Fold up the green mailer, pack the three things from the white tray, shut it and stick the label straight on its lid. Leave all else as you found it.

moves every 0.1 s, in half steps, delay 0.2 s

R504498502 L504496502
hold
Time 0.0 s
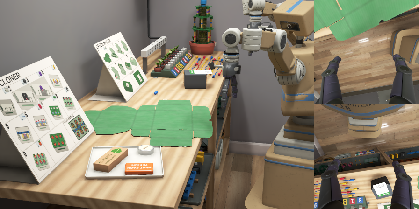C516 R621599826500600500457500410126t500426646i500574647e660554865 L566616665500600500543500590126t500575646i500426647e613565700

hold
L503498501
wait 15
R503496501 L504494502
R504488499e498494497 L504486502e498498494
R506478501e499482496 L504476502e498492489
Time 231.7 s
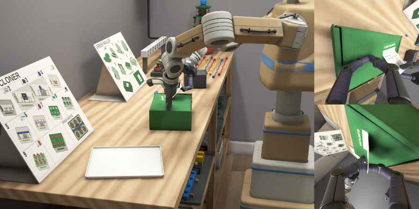C516 R518614704460556428580561504000t500496628i500509629e584581795 L508624676495582557494443582000t500512647i500500644e545540598

R486468500501500497500 Li500497501
R487466499501500497500t500507496i500490494 L506506501
R490470500 Lt500496498
R488470501 Li500496501
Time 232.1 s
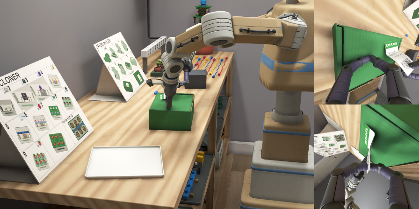C516 R514609704462558428581558503000t500496629i500508630e580576793 L508624677495582557494443582000t500513647i500501644e545540598

R491472501
R498478494500502514500 L506500501t500496498
R506486484500504539500 L506492501e499490506
R516496477499506556500 L504482499i500496501e501486502
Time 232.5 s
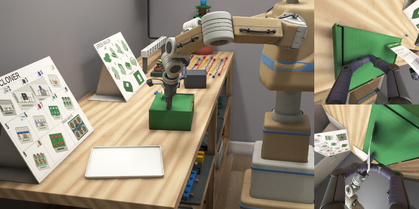C516 R511603704461558428581559503000t500497629i500509630e578571791 L508624677495582557494443582000t500513646i500501644e545540598

R521498471499508566500 L504470499t500498499
R526504463499510566500 L498456494t500496498i500502498
R528514456502512567500 L484442480t500492496i500510494
R528518459502512559500 L470434474t500502501i500496502
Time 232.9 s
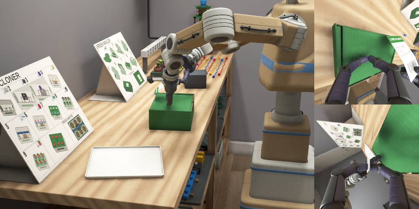C516 R513602698438536430550586500000t500497629i500509630e585583794 L509619676496582557494443582000t500511645i500496645e546537597

R523514470501512548500 L464430483i500495503
R515510483501508530500 L469444494i500495503
R508504494500504514500 L486472500t500500501i500498501
Lt500498500
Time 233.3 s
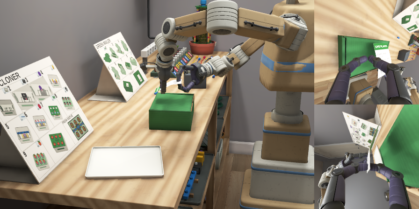C516 R518605690424511436514599500000t500497629i500509630e595600787 L502606672495582558494442581002t500512646i500494646e548531596

Lt500501500i500499500
Lt500496498i500507497
Lt500497500i500502500
L504498502
L505498504t500498501i500500501
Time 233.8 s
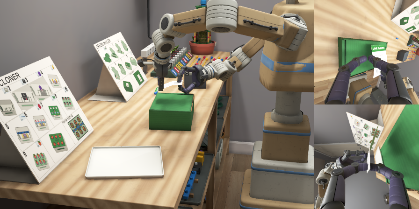C516 R518605689423508437511599499000t500497629i500509630e596602785 L501604672496582557494442582000t500510645i500495645e548530597

L503498505t500496500
Lt500497499i500505498
Lt500492496i500513494
Lt500492496i500514494
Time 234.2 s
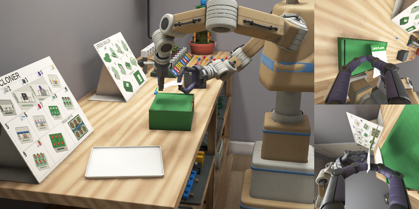C516 R518605689423508437511599499000t500497629i500509630e596602785 L501604672496582557494442582000t500508646i500494647e548530597

R504498502 L505498504t500497499i500505498
R505504504499500496500 L506504515t500498499
R506512505499500488500 L506510530500502500500i500504498
R505518504498498482500 L506514544500504500500
R502522503497500478500 L506518552500504500500
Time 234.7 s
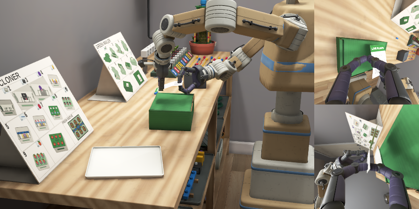C516 R519606690423510437513599499000t500497629i500509630e597602786 L501605674496582557494442582000t500508646i500495646e547530598

R504524502497500471500 L508524550i500504498
R507522500496500462500 L509526545
R508518502496500459500 L508528540t500498498
R510514500496500459500 L509530538
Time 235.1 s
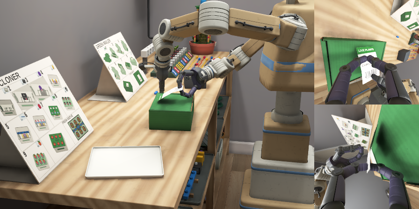C516 R519612690427523436532595497000t500497629i500509630e596601787 L502611685498582557496443582000t500508646i500495646e543533605

R507512500497498461500 L507530532t500498499
R506510501498498465500 L507528524
R504504502499500477500 L506524515
R503500501 L504520507
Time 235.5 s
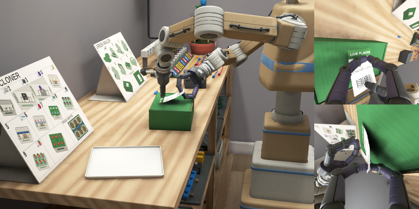C516 R520616690437542435559581495000t500497629i500509630e592597786 L503618692498582557496443582000t500509645i500495646e540537611

R500500500499500488500 L504520502
R501502502497500478500 L504518502
R499502503498500472500 L503516501i500502499
R498500501498500472500 L501520502
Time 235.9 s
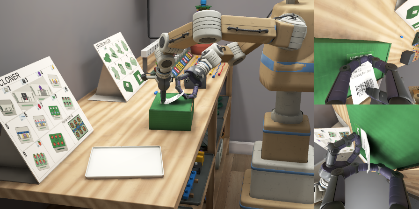C516 R521618690442549435568573494000t500497629i500509630e589595785 L503623694497582558496442582000t500509646i500497645e539540613

L502518503500502500500t500497498i500499500
R501498502499498496500
R501498502 Li500497501
R501496502500500500500
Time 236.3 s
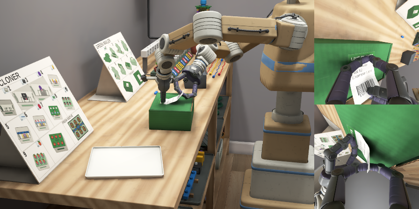C516 R520618690450556434578562493000t500497629i500509630e585591782 L503623693497582558497442582000t500512646i500500644e539541614

Rt500505496i500492496 Lt500496498i500496501
Rt500502499i500497499
Rt500499500i500501500
Rt500497500i500503500 Lt500496499
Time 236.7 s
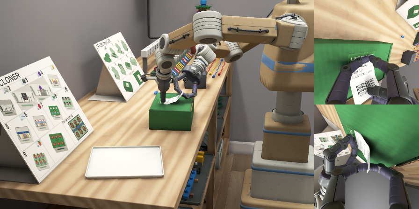C516 R520618690450556434578562493000t500496629i500509630e585591782 L503623693497582557496443582000t500512646i500500643e539541614

Rt500495500i500505500 Lt500497499i500495502
Rt500491500i500506500
Ri500506501
Ri500505501
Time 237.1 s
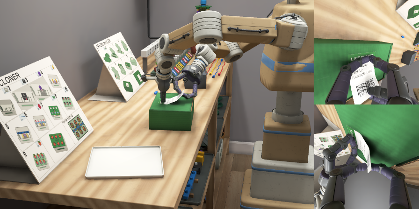C516 R520618690450556434578562493003t500492629i500512630e585591782 L503624693497582557496443582000t500513646i500500643e539541614

Lt500497499i500494502
Re489476512
Rt500500501e475450524
Re469434526 Lt500498499
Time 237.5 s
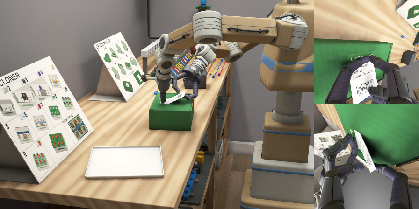C516 R520618690450556434579562493014t500486629i500517630e585591782 L503624693497582557496443582000t500513646i500501643e539541614

Re470432520
Ri500500501e472428512 Li500493502
Ri500499501e475428505
Re476428497
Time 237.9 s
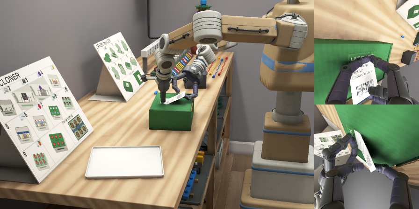C516 R520618690450556434578562493014t500486630i500517630e579578787 L503624693497582557497443582000t500514646i500501643e539541614

R503498501i500499500e478426489
Ri500499500e482426484
Re484428472
Re488428467 Lt500498499
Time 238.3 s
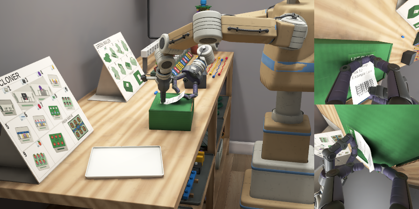C516 R520618690450556434578562493013t500486630i500516631e574562787 L503624693497582557497443582000t500514646i500501642e539541614

R501498502501500497500t500497500i500503500e490438461 Li500492503
R499500503498500479500e494456470
R499504503496500462500i500503500
R502506503495500450500i500502500
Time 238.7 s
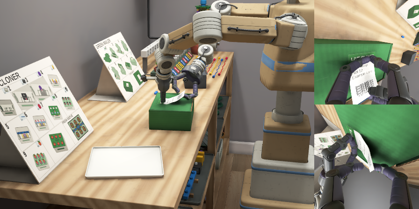C516 R520618689452557434580559493015t500485630i500517631e571547780 L503624693497582557497443582000t500514645i500501642e539541614

R507510503495500443500
R508510502494500441500
R510508500493500444500
R510506500496498447500i500501499 Lt500498499
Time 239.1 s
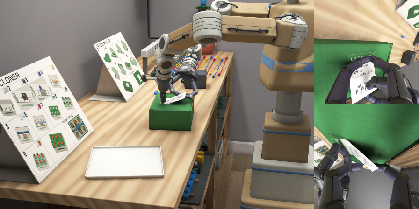C516 R521621690476569431597524491019t500483630i500519631e571545777 L503624693497582557497443582000t500514645i500501642e539541614

R512504499495498450500i500500499
R514502500496500455500t500503498i500497498 Li500491503
R517502500496500459500t500506497i500494497
R519500499497498471500t500506497i500497498
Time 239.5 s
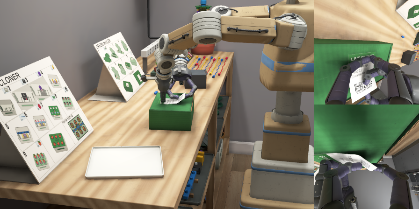C516 R522623690504570429598484491018t500482631i500517631e570551768 L503624693497582557496443582000t500514645i500501641e539541614

R521498498498498482500i500499499
R522500497 L503512501500500500500
R525500498t500507498i500501499 Lt500498499
R522500497t500506498
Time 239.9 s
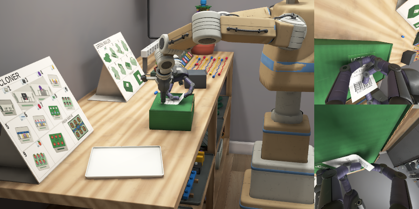C516 R524622690517567428594466491017t500480630i500514630e571557758 L503624694498582557496443582000t500514645i500502641e539541614

R522500497i500502499
Rt500505499
Ri500502500
hold
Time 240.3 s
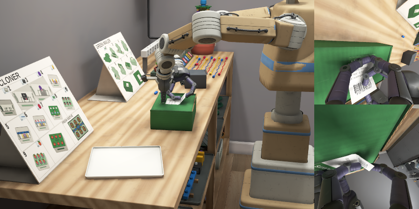C516 R525622690516567427594466490017t500480630i500514630e571556760 L504624694498582557496443582000t500515645i500503640e539541614

hold
Ri500500498
hold
hold
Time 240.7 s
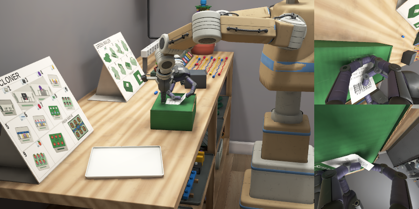C516 R525622690517567428594466490019t500479631i500515631e571556760 L504624694498582557496443582000t500515645i500503640e539541614

Rt500507498i500499498
Rt500508497i500497497
Ri500496497
Rt500509497
Ri500495497
hold
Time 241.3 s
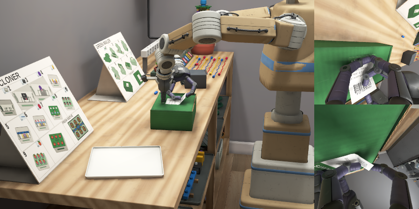C516 R525622690517567428594466490019t500479631i500515630e571556760 L504624694498582557496443582000t500515645i500503640e539541614

Rt500509497
hold
Rt500508497i500497498
hold
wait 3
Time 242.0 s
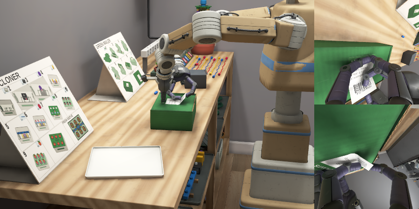C516 R525622690517567428594466490018t500480630i500514630e571556760 L504624694498582557496443582000t500515645i500503640e539541614

Ri500498498
Rt500508498
hold
hold
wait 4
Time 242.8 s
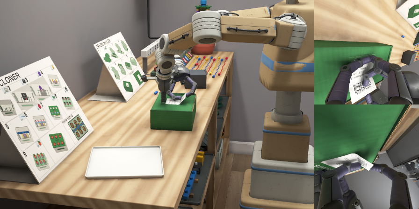C516 R525622690517567428594466490018t500480631i500515630e571556760 L504624694498582557496443582000t500515645i500503640e539541614

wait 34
R513500498502500513500
R512496499504500527500t500509497i500495497
R512492499505500533500t500511495i500491495
R510490500506498534500t500511494i500489493
R510490500507498532500t500510496i500489494e503468529
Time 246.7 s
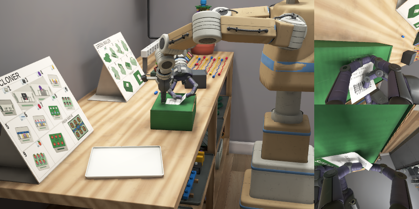C516 R525622690507570429597479489013t500483630i500513629e570553766 L504624694498582557496443582000t500515645i500503640e539541614

R513492501506498527500t500510496
R516496502507498517500t500510497i500491495
R516498499506498508500i500491494
R516502499506498501500
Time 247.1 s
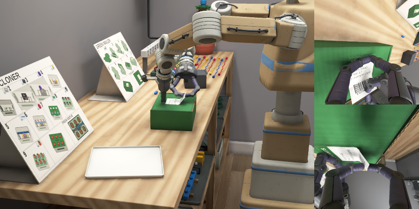C516 R526621690492574433599501489004t500487629i500508629e570546773 L504624694498582557496443582000t500515645i500503640e539541614

R518508498507498496500t500509495i500493494
R518512498509498492500t500508496i500494495
R518516498509498489500t500507497i500494495
R516520499507500488500i500492494
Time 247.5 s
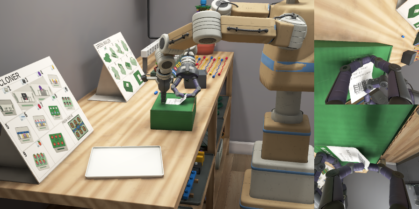C516 R526622690491577436599502489006t500487629i500510630e571544772 L504624694498582557496443582000t500515645i500503640e539541614

R506514501503500491500t500503499 L502512499
R501512502502500492500t500503499i500493496
R499510503t500502500i500494498
R501508502499500498500t500496503i500503503
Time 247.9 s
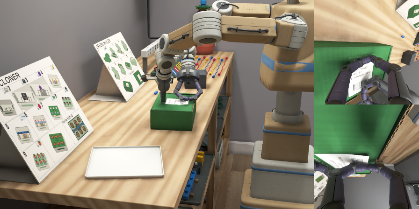C516 R529626689498580440599495490000t500494627i500508628e570546768 L503624694497582557497443582000t500515645i500503640e539541615

R504508502t500495504i500503503
R504508502t500494505
Ri500502502
Rt500493506
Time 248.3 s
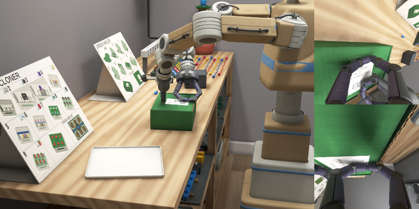C516 R529627689499579439599493489000t500494626i500508629e570547766 L503624694497582557496443582000t500515645i500503640e539541615

Rt500493507i500503503
Rt500492507
Rt500491507i500503503
Rt500490508i500503503
hold
Rt500489508
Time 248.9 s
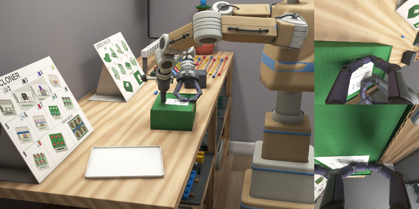C516 R529626689499579439599493489000t500493628i500509630e570547767 L503624694497582557496443582000t500515645i500503640e539541615

Rt500488508
Rt500488509i500503502
Rt500487509
hold
Rt500486510
hold
Rt500485510
R500512500502500499500
Rt500485510
Rt500484510
Ri500501500
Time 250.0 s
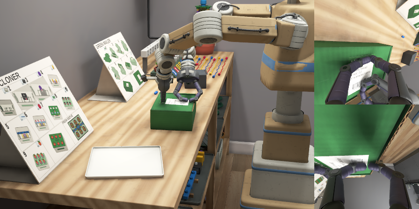C516 R529626690499580440599493489002t500492629i500511632e570547767 L503624694497582557496443582000t500515645i500503640e539541615

Ri500499500
Rt500483510
Ri500498499
Ri500499499
Rt500483510
Rt500482510
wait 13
Rt500484509
R498514501501500502500
R498512501502498513500
R498510501502498525500
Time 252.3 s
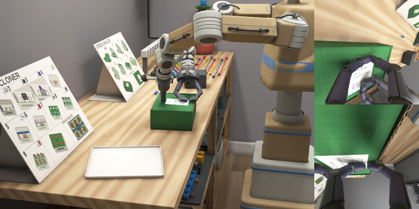C516 R529626689499580440599494489003t500490629i500510631e570546766 L503624694497582557497443582000t500515645i500503640e539541615

R498506501503500529500
R501502502503500529500t500487508
R503498501503500522500
R501494502501500516500t500494505
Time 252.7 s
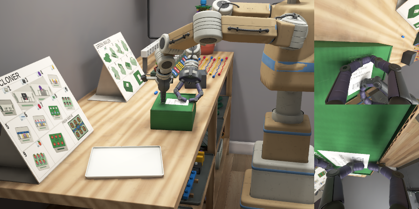C516 R529626689486580441599510490007t500485632i500510631e570544770 L503624694497582557496443582000t500515645i500503640e539541615

R503490501t500499502
R504484499500500500500t500503500
R503480501500500493500t500510495
R503480501498498489500t500511494
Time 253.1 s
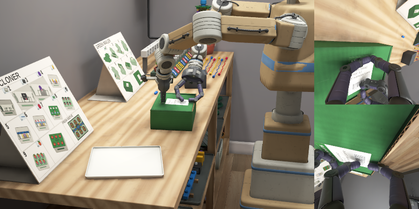C516 R528625690477578442597522490016t500477638i500510631e571542772 L503624694498582557496443582000t500515645i500503640e539541615

R503486501t500508494
R503494501501500497500
hold
hold
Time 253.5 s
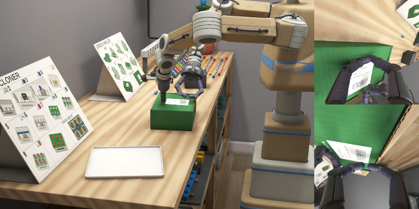C516 R529622689481579441598516490004t500488632i500510631e571540772 L503624694497582557496443582000t500515645i500503640e539541615

R501498502
hold
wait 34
R502498528497502495500t500496500i500504500
R501500555495504489500i500505500
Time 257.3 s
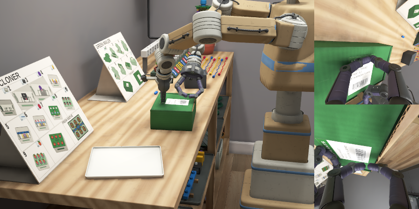C516 R529622689481579442598516490003t500489630i500510631e571540772 L503624694497582557496443582000t500515645i500503640e539541615

R500502575494504485500t500496500e508500558
R500504578494504485500e510502554
R502514552497502488500e504508534
R503524522 L502510499
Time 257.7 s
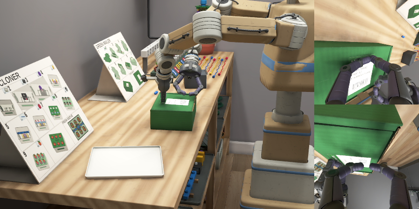C516 R528622702486579440599507487012t500485630i500514631e572541780 L503624694497582557496443582000t500515645i500503640e539541615

R502524506 L502500499
R503518501 L503488498
R503510501 L503478498502502499500t500498500
L506474498t500495499i500498501
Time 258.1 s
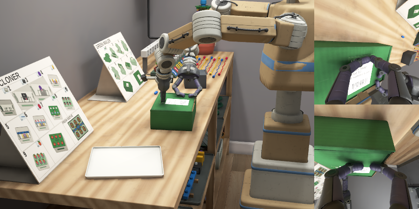C516 R528626706489578439599503487013t500485629i500515630e572543784 L503623694498582557496443582000t500514645i500500641e539541615

L519478499t500490497i500510496
L534486496t500487495i500516492
Rt500499502 L540498495i500514493
Ri500499502 L538510496t500497499i500505498e504500488
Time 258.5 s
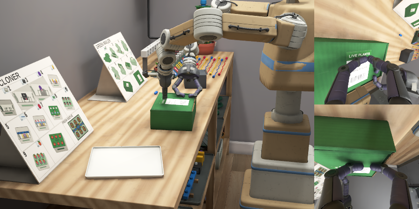C516 R528626706489578439599503487013t500485629i500515630e572543784 L506619694498582557497442582000t500509644i500496643e539538613

Rt500499503 L523520499t500501501i500499501
Rt500499502i500500501 L510524500t500501501i500499501
Rt500502500i500497499 L504518499t500501500
Rt500503499i500494498
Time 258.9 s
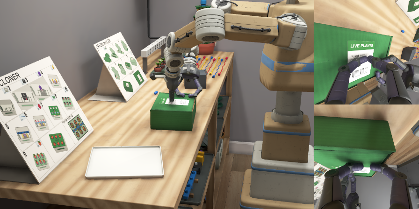C516 R528626706489578439599503487013t500485629i500515630e572543784 L512622693498582558497442582000t500509645i500495644e540539609

L503500501
L504492502
Ri500499500 L504484502
Rt500500501i500501501 L506476501t500496499i500501499
